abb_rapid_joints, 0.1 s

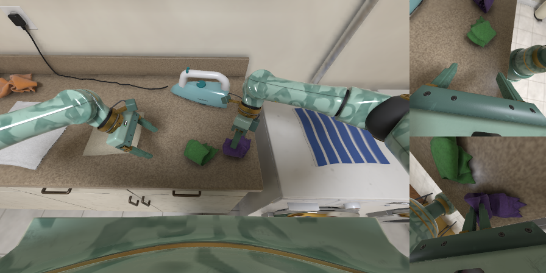R joints 70 31 -89 88 127 -97 21, 388 -106 957, -40 22 -89, 79 -41 -45, 8. L joints 54 62 -72 116 109 -66 -29, 373 177 997, 0 -57 -82, -100 1 -1, 89. Torso joints 438. Base. Head 0 58. Camera 105 0 1460, 53 0 -85, 0 -100 0
T_ROB_R: MoveAbsJ [70.2,31.0,-88.8,87.8,127.3,-97.3,20.8], vmax, fine, tool0;
T_ROB_R: g_MoveTo 8.1;
T_ROB_L: MoveAbsJ [54.3,62.1,-72.2,115.9,109.3,-65.7,-29.3], vmax, fine, tool0;
T_ROB_L: g_MoveTo 89.3;
Set_torso [437.6];
Set_base [0.0,0.0,0.0];
Set_head [0.0,58.1];

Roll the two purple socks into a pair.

T_ROB_R: MoveAbsJ [68.4,30.4,-87.1,79.7,134.7,-98.9,16.6], vmax, fine, tool0;
T_ROB_R: g_MoveTo 5.9;
Set_base [0.0,-0.1,0.0];
